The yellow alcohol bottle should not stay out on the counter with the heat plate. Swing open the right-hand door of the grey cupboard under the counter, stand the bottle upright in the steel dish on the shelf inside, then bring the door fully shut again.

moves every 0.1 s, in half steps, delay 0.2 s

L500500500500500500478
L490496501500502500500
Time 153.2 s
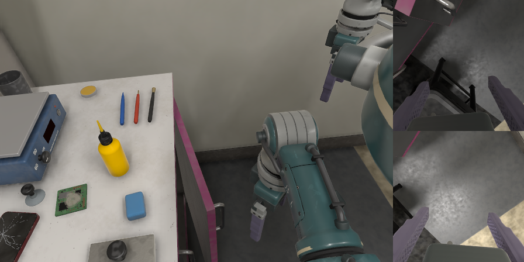C547 R567605382500600500564500576080e614565403 L521626313500600500564500576080e531573258

L475490506500506500500
L446482514501516501500
L418474519500530503500
L401482525501538504500
L397500529501540504500
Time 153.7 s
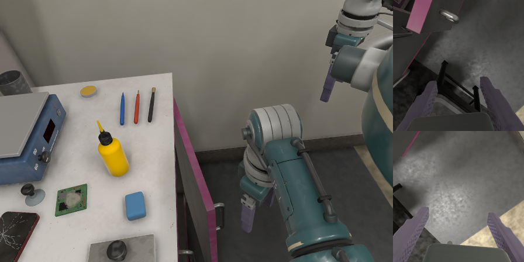C547 R567605382500600500564500576080e614565403 L513624314500600500570500571058e530573261

L414528532501534504500
L442550532501524504500
L467556527501514504500
L484546518
L500530517
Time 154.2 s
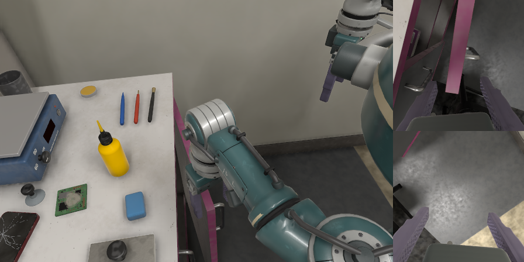C547 R567605382500600500564500576080e614565403 L494627321499600501586500551058e527573275

L514512517501498501500
L530504521504496501500
L542500526507494501500
L555500536510494501500
L565500546510492501500e501502490
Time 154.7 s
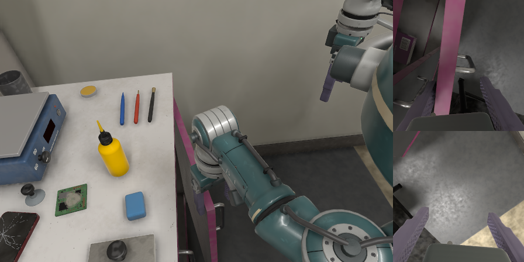C547 R567605382500600500564500576080e614565403 L496634326497600503586501550058e528577278

L575500558513490501500
L585500571514488503500
L587500580517486506500
L589500587520484506500
L580500584520484506500
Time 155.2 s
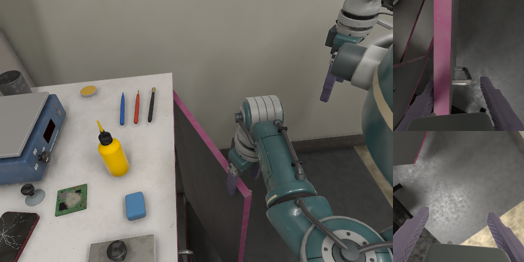C547 R567605382500600500564500576080e614565403 L514634339493599513582498557058e528578277

L568498577517484506500
L553498565514486506500
L542500554513488504500
L534500543510490504500
L527500535508492503500
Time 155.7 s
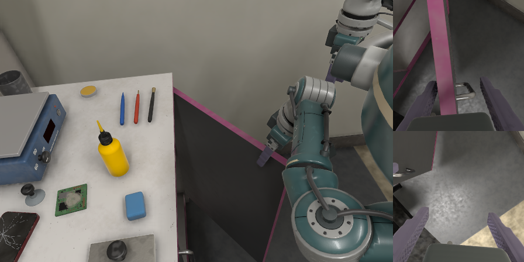C547 R567605382500600500564500576080e614565403 L531633358485596525574494567058e530583288

L520498528506494503500
L514500523506496503500
L508500514
L504500507
hold
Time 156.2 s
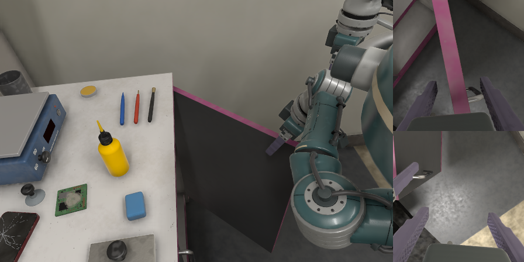C547 R567605382500600500564500576080e614565403 L537633366481593530570492570058e532585295

hold
R500500500500500500478 L501498499
R496502499 L503484494e494486497
R492506497500498503500e500494500 L506466489501498501500
R484510493499496507500e503494503 L509434477504496507500e494482497
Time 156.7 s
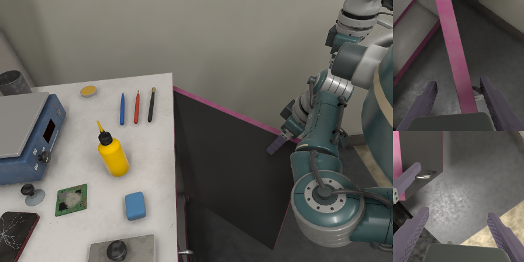C547 R567605382500600500564500576080e614565403 L537633367481593530571492570058e532585296

R479512490496494510500e504496504 L504410470507492513500e489462491
R473516487496492513500e507500504 L472410460510490521500
R469518486496492516500e508498506 L431420456513486527500
R466520486494490517500 L403442456515484530500
R468518487493490518500 L396456460518482533500
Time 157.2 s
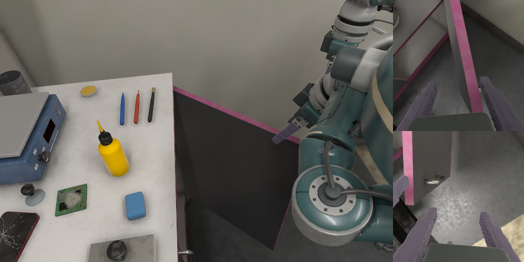C547 R562608380493600498561506579058e615565403 L535615360469589534567495574058e529577293

R470518487493490518500 L396464463517482534500
R470516487494490520500 L397466464517482534500
R469516486494488520500 L398466466517482534500
R469516486494488520500 L398466466518482535500
R470518487494490517500 L398466466518482535500
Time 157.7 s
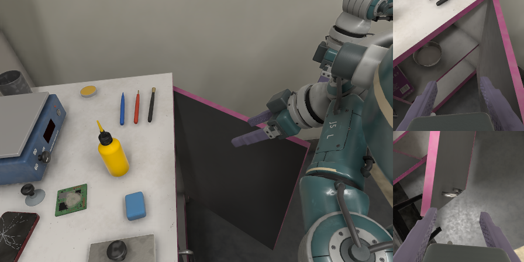C547 R555612376479597492553518583058e616568404 L512605351444573539557500582058e527574276

R470516487494490517500 L398466466517482534500
R469516486494490517500 L396462463517484534500
R468516484494490517500 L391460461517484534500e509496463
R469516486496492516500 L390460460517484531500
R475514489496492513500 L396462463515486527500
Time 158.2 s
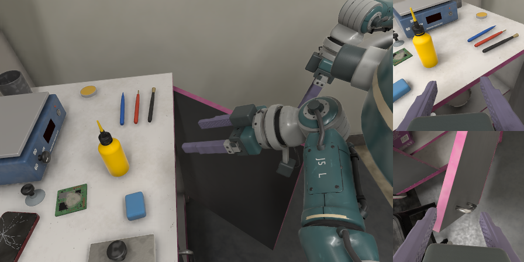C547 R548616373466593485541529586058e617573405 L486597342420547538544502590058e530576264

R482512493497496508500 L417472470511490520500
R487508496497498506500 L445480479507492513500
R493504496 L473490490504496507500
hold
hold
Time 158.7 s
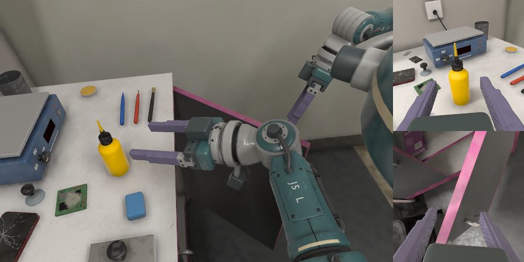C547 R542619370458589479533536587058e617577404 L464589334409526533534501594058e531576260

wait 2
R493514499 L486504506
R486530497501498499500 L469508511
R477552491 L443514520
R472564486 L428516527
R475558489500500497500 L428518527
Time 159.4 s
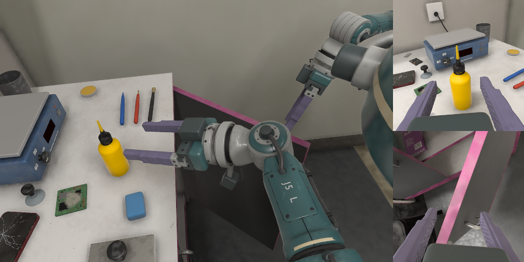C547 R541622370458588479533536587058e616579403 L460589334409524533534500594058e530576262

R484540499500498497500 L441516522500500500495
R499520513500498494500 L455512517
R510508527500498492500 L467508513
R517500540501496487500 L483504506
R521500550501496484500 L494502503
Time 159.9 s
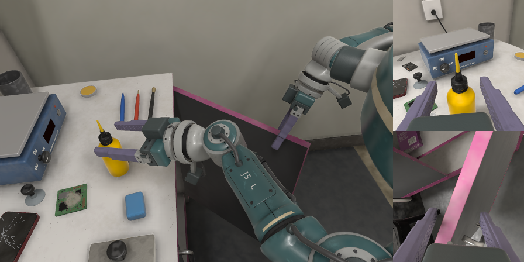C547 R536634369461590479532535588058e612583399 L444593340409524533534500594058e528578273

R524500561504496482500 L499500501500500500495
R527500572506498480500
R532502586509500477500 L500500500500500500495
R535502601511502475500
R536502608516506476500 L501500501500500500495
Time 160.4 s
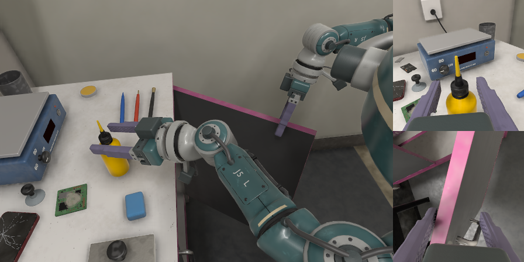C547 R541634381474595480534528590058e612580399 L442594341409524533534500594048e528579275

R535500606518508479500
R531500596518512485500 L500500500500500500495
R524500584516512490500
R518500569514512494500 L500500500500500500495
R515500555513510496500
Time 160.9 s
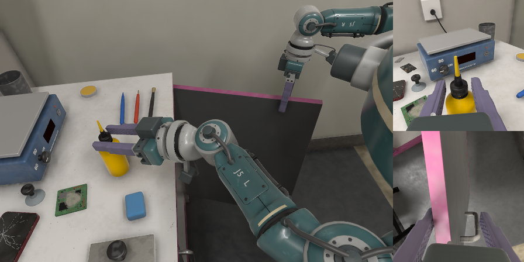C547 R550634406491599493543510590058e609574398 L442593341409524533534500594033e528579275

R511500545511508500500 L500500500500500500495
R508500537508508500500
R507500530507506501500 L500500500500500500495
R504500521504504501500
R501500513
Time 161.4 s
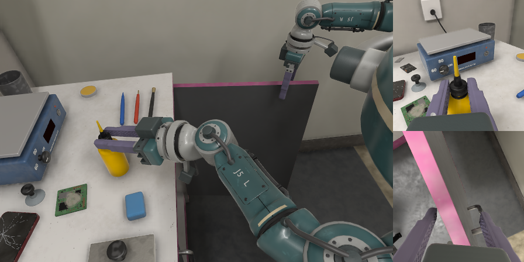C547 R553634420494600503550501586058e609573398 L442594341409524533534500594023e528579275

hold
R500500500
hold
hold
hold
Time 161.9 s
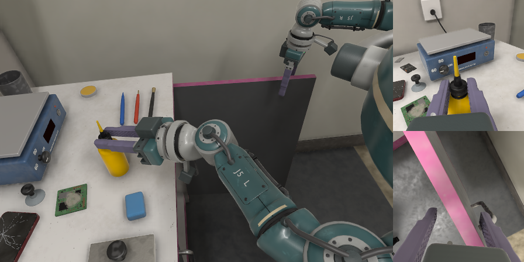C547 R554634423493600505552500586058e609572398 L442593341409524533534500594023e528579275

R501486501 L504488501
R504468504500502500500 L511474506500502500500
R513446516497508506500 L530462519500504500500e499478490
R521436530491516511500 L548460531500508500500
R528442543487524518500 L573466548500514500500
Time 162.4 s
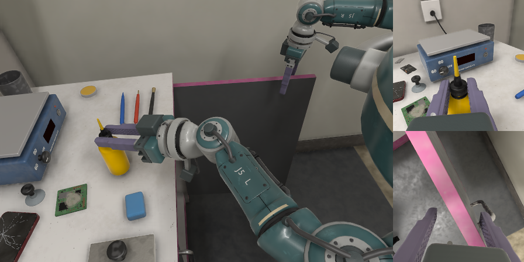C547 R554631423493600505552499585058e610571399 L443591341409524533534500594022e528578275

R528458548486528520500 L592474558500518500500
R529472552484528521500 L602480563500520500500
R528480554484528521500 L603486564500520500500
R529486558484528521500 L602492566501520501500e499500516
R529490558486528520500 L597496561501518501500e498500521
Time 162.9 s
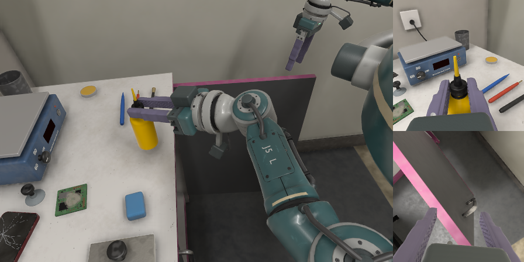C547 R560619433479598498566516573058e620567407 L461584353413524543545500589022e528575273

R527494550489522514500 L575498547500514500500
R520498537493514510500 L549500530
R508500520 L523500514500504500500
L508500506
hold
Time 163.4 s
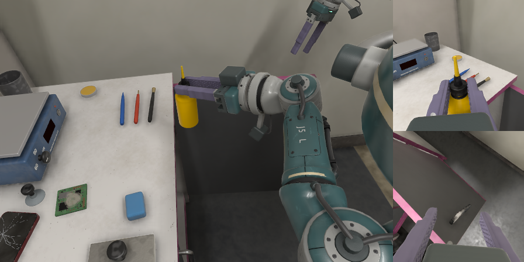C547 R567617446465593492576533556058e626567410 L482583365419524554556500583022e528575278

hold
hold
hold
R500504500 L500502500
R500510500e504512501 L500510500e500510500
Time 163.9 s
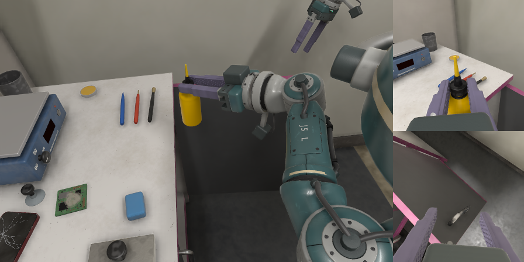C547 R567617447464593493576534556058e626567410 L483583366420524555556500583022e528576278

R500520500e504522501 L500520500e500520500
R500528500e501532501 L500530500e500530500
R500536500e500538500 L500536500e500536500
R500544500e501544501 L500544500e500542500
R500552500e501548501 L500550500e500546500
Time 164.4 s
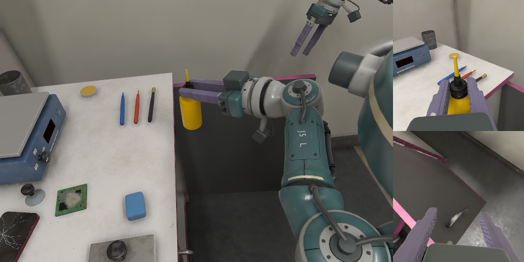C547 R567620447464593493576534556058e626570410 L483586366420524555556500583022e528579278

R500556500e501552501 L500556500e500550500
R500554500e501550501 L500552500e500552500
R500550500e501550501 L500550500e500552500
R499548501e500550500 L500550500e500550500
R499548501e500550500 L500550500e500550500
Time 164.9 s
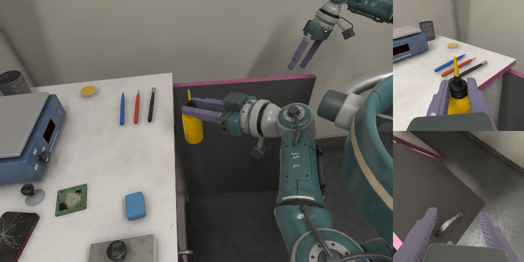C547 R567633447464593493576534556058e626582410 L483599366420524555556500583022e528591278

R500548500e500550500 L500548500e500548500
R500548500e501548501 L500546500e500548500
R500548500e501548501 L500548500e500548500
R500550500e501550501 L500548500e500550500
R500550500e500550500 L500550500e500550500
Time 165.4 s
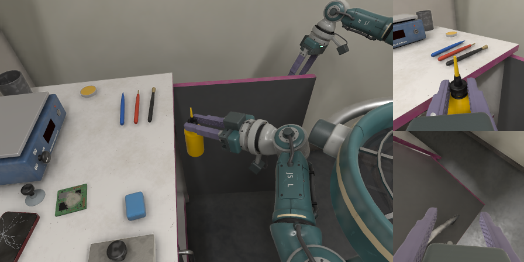C547 R567644447464593493576534556058e626595410 L483610366420524555556500583022e528603278

R500546500e500548500 L500546500e500548500
R499546501e500548500 L500548500e500548500
R499548501e500550500 L500548500e500548500
R500550500e501550501 L500548500e500550500
R500550500e501550501 L500548500e500550500
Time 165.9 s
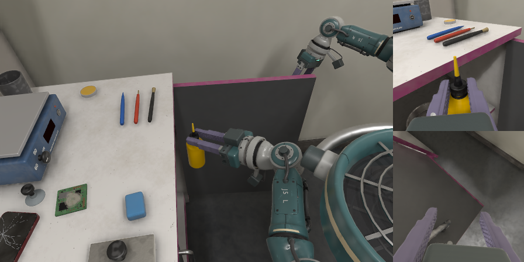C547 R567657447464593493576534556058e626607410 L483624366420524555556500583022e528615278

R500550500e501550501 L500550500e500550500
R500550500e500550500 L499552501e500550500
R500550500e500550500 L499550501e500550500
R500550500e500550500 L500550500e500550500
R500550500e500550500 L500548500e500550500
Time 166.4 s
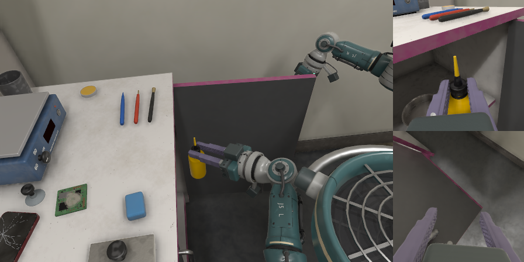C547 R567669447464593493576534556058e626619410 L483635366420524555556500583022e528628278

R500548500e500550500 L500548500e500548500
R500546500e500548500 L500546500e500548500
R499546501e500546500 L500544500e500546500
R499548501e500548500 L500548500e500548500
R500548500e501548501 L500546500e500548500
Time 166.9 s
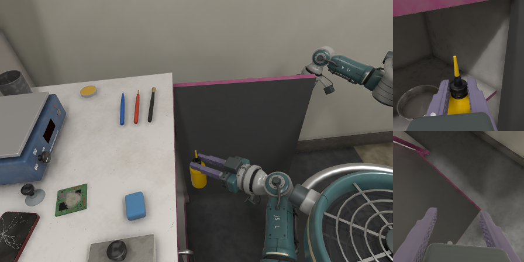C547 R567682447464593493576534556058e626632410 L483648366420524555556500583022e528640278

R500544500e501546501 L500542500e500546500
R500534500e500540500 L500534500e499540501
R500524500e500530500 L500526500e499530501
R500516500e500520500 L500516500e500520500
R499508501
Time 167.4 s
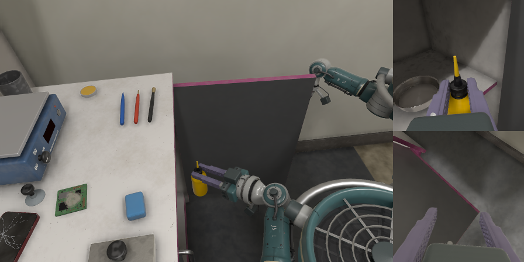C547 R567693447464593493576534556058e626643410 L483659366420524555556500583022e528651278

hold
hold
L499502501
hold
hold
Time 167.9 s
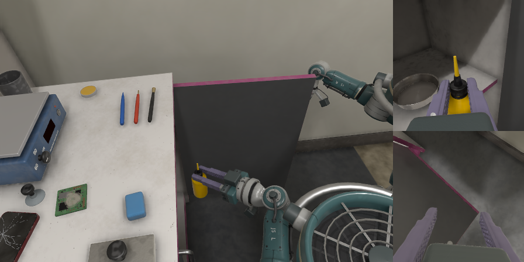C547 R567695447464593493576534556058e626645410 L483661366420524555556500583022e528654278

L484502493500498500500
L463504486
L432508474501496499500
L407508466500492500500
L391508458500490500500
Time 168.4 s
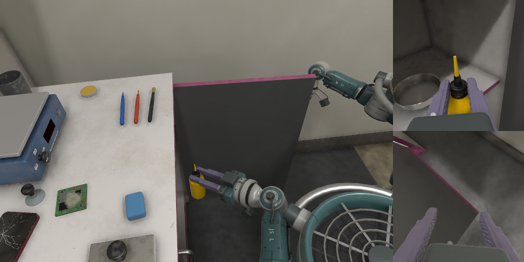C547 R567695447464593493576534556058e626645410 L481661366419524554556500583022e528654278

L386504458500488500500
L384500460500488500500
L387498468500488500500e497484534
L402502487500492500500
R500500500 L422506504500494500500
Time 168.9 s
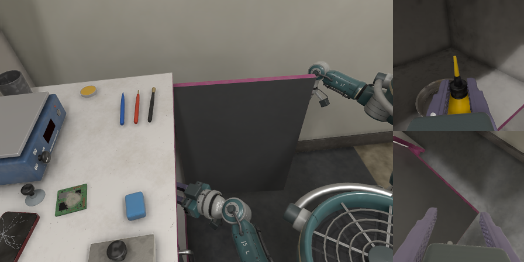C547 R567695447464593493576534556058e626645410 L457663357416525548550500587022e528654277

L436512515500494500500
L453528515
L470546515
L486554508500498500500
L493546504
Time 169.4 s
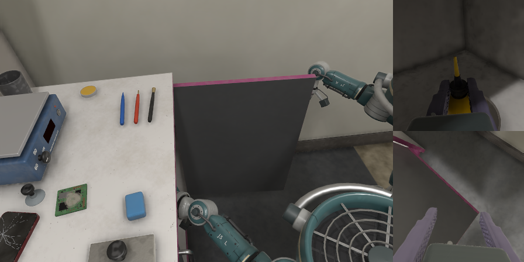C547 R567695447464593493576534556058e626645410 L435665355413525542544500590022e529651293

L499534501
L499524501
L499514501
hold
hold
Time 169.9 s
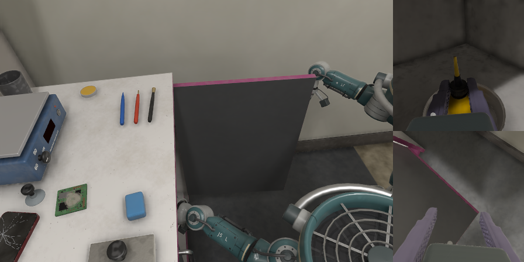C547 R567695447464593493576534556058e626645410 L433675357412525542543500590022e532654303

hold
L504508499500500500518
hold
hold
L503504497500500497500
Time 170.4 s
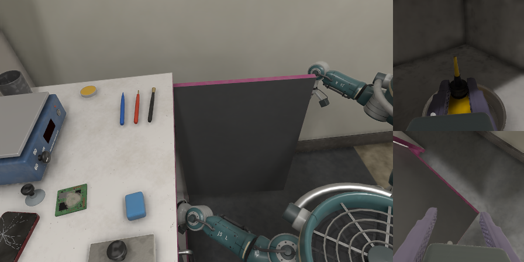C547 R567695447464593493576534556058e626645410 L432675357412524542543500590023e533654304

L501500499
hold
L500500500500500500539
L507500499
L517498494
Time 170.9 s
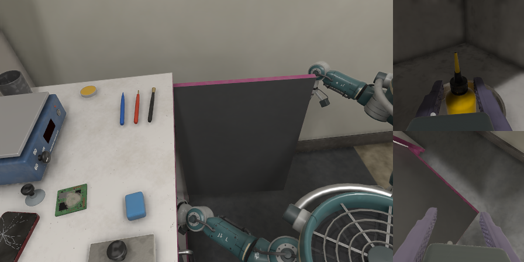C547 R567695447464593493576534556058e626645410 L433676357413525542543500590040e533655303

L528492489
L545486486
L561482488499500499500e488500419
L585480495496502493500
L606482505494504486500
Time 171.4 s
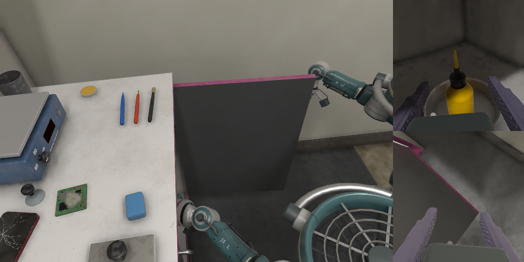C547 R567695447464593493576534556058e626645410 L437675355412525542543500590079e529658290

L619482515492506480500
L620482525489506477500
L617482536487506479500
L613484543489504480500e497472531
L592488539493504484500e498478535
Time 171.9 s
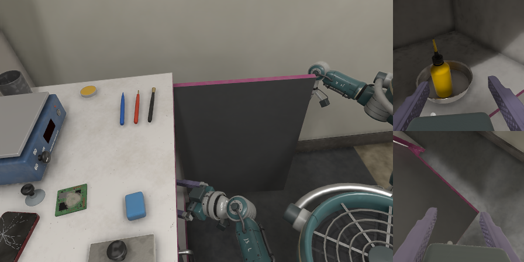C547 R567695447464593492576534556058e626645410 L463670356417537542545500589079e528654277

L565492529494502489500e501494533
L537496517
hold
hold
hold
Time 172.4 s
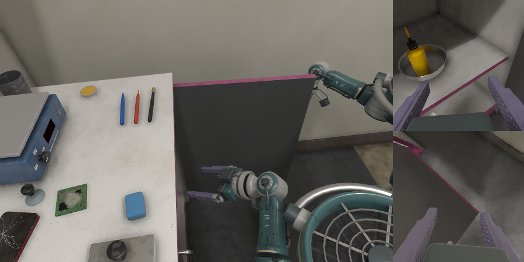C547 R567695447464593493576534556058e626645410 L482667363422548541547500588079e527651284

R500498500
R500492500 L500492500
R500484500e504484501 L500484500e499482499
R500474500e504472501 L500472500e500472500
R500462500e501462501 L499464501e501460499
R500454500e500456500 L500456500e500454500
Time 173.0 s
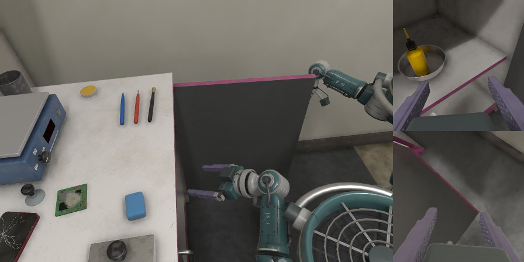C547 R567694447464593493576534556058e626644410 L483666363423548541547500588079e527650285

R500446500e500450500 L500446500e500450500
R500442500e499446499 L500440500e500448500
R500444500e499446499 L501444501e500448500
R500448500e500448500 L500448500e500450500
R500452500e500450500 L500452500e500450500
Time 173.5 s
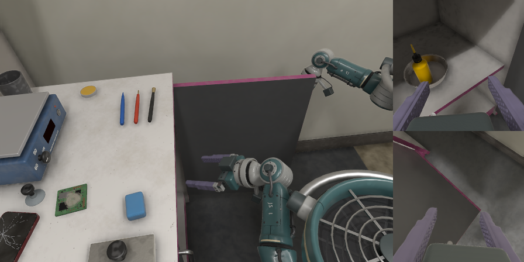C547 R567681447464593493576534556058e626633410 L483654363423548541547500588079e527638285

R500452500e500452500 L500452500e500450500
R500452500e500452500 L500452500e499450499
R500454500e500456500 L500454500e500456500
R500454500e500454500 L500454500e500456500
R500454500e500452500 L500452500e500454500
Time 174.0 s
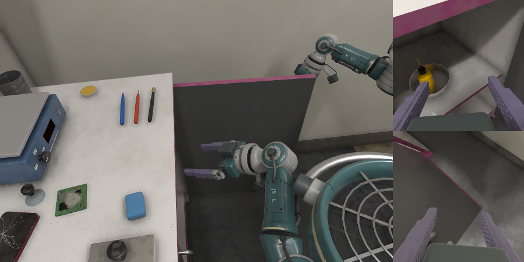C547 R567669447464593493576534556058e626620410 L483641363423548541547500588079e527626285

R500452500e500450500 L500452500e499450499
R499458501e500458500 L500460500e499458499
R500458500e500460500 L500458500e500458500
R500460500e501460501 L500458500e500460500
R500456500e501454501 L500454500e500456500
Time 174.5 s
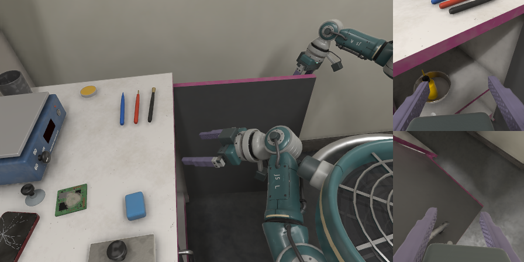C547 R567657447464593493576534556058e626608410 L483630363423548541547500588079e527614285

R500452500e501452501 L500452500e500452500
R500450500e501452501 L500452500e499450499
R500454500e500454500 L500456500e499454499
R500460500e500460500 L500460500e500460500
R500460500e500460500 L500458500e500460500
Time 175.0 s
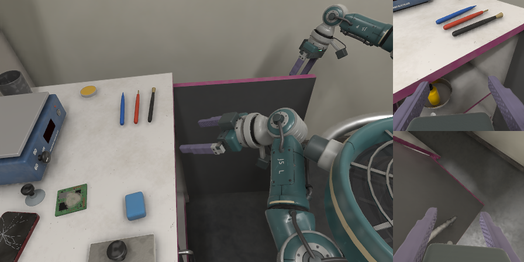C547 R567647447464593493576534556058e626597410 L483619363423548541547500588079e527603285

R500458500e500458500 L500458500e500458500
R500462500e501458501 L500462500e500458497
R500470500e504464501 L500472500e500462497
R500482500e501476501 L500482500e500474497
R500492500 L500492500
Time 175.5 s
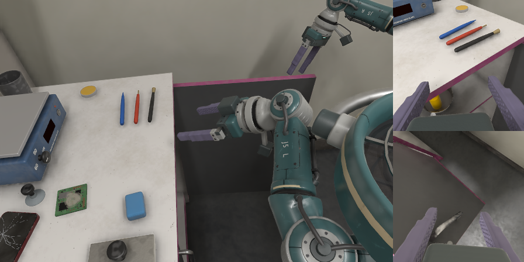C547 R567637447464593493576534556058e626587410 L483609363423548541547500588079e527593285

hold
hold
R490500487501496499500 L511500503499498496500
R482504473501490496500 L524504504496494490500
R472508457501484493500 L541508507494488483500
